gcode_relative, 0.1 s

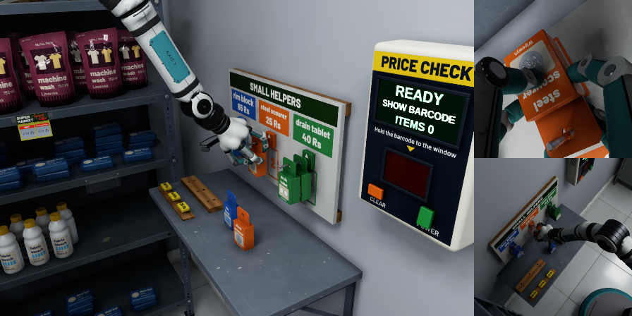R 793 -135 218, 70 -9 -71, 70 -10 71, 39, tips 0 -29 145, 33 -10 147, 16 22 145, -16 22 145, -33 -11 147. Base. Camera 119 -956 663, 54 74 -40, 80 -60 -3

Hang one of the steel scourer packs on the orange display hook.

G91 G1 X3.8 Y-0.8 Z-1.3 A0.0 B0.0 C0.0 S24.1
